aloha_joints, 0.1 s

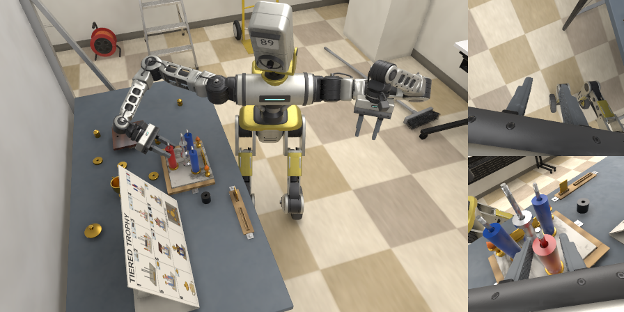R joints 75 117 -90 103 -26 84 -104, 241 -408 119, 18 85 -50, 98 -21 0, 42. L joints 121 73 -74 120 -67 109 37, 333 287 293, 28 -9 -95, -29 -96 0, 42. Torso joints 274. Base. Camera 1191 -86 1106, -68 -5 -73, -4 100 -4
[2.111, 1.268, -1.292, 2.094, -1.170, 1.905, 0.641, 0.38, 1.304, 2.036, -1.579, 1.798, -0.452, 1.471, -1.816, 0.38, 0.274, 0.000, 0.000, 0.000]

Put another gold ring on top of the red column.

[2.111, 1.268, -1.292, 2.094, -1.170, 1.905, 0.642, 0.38, 1.301, 2.056, -1.481, 1.784, -0.460, 1.534, -1.749, 0.38, 0.274, 0.000, 0.000, 0.000]
